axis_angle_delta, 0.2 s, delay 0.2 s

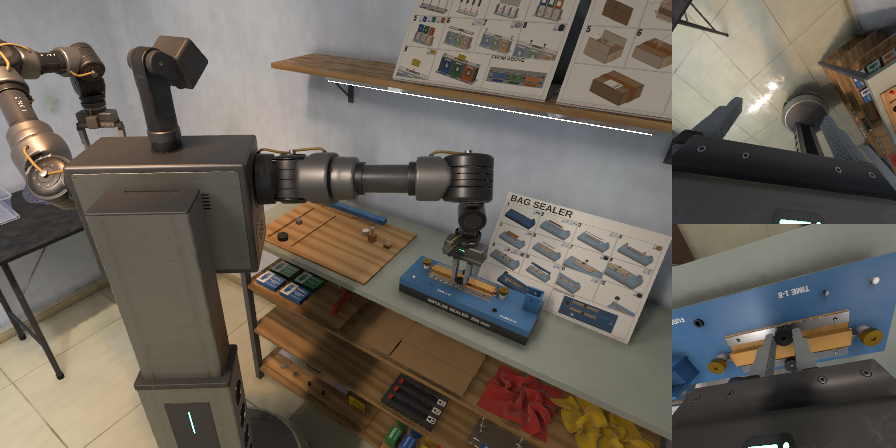R 148 -718 92, 0 0 -100, 62 78 0, 24. L 534 380 358, 0 0 -100, 0 -100 0, 110. Base. Camera -819 -331 864, 86 -2 -52, -3 -100 -1

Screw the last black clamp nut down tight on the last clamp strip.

right position: 0.0 0.0 -0.8; rotation: -0.74 -0.66 -0.11 0.1; gripper: 1.8
left position: 0.0 0.0 0.0
base: 0.0 0.0 0.0
